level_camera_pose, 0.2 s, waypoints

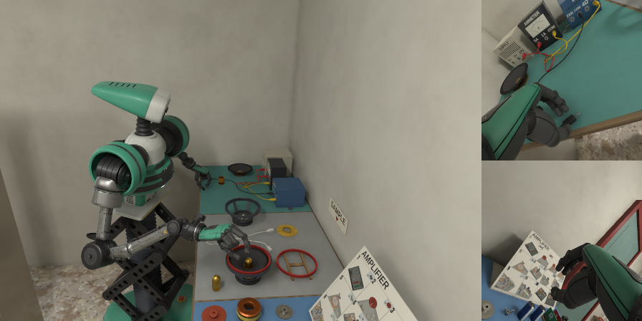R 17 649 822, 69 63 -36, 64 -76 -10, 29, tips 15 25 124, 23 68 125, 6 69 126, -10 40 66, -21 39 59. L -197 859 1680, 6 100 -4, -96 5 -28, 21, tips 15 -29 124, 24 -65 125, 7 -65 125, -10 -40 66, -22 -40 59. Base. Camera 886, 1 38 92, 100 -2 0
R504662456569563464564424490029t500500500i500500500m500500500r500500500l500500500 L451715670506600496404505472021t500500500i500500500m500500500r500500500l500500500 B500500500

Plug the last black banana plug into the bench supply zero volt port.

L451718670506600496404505471021t500501500
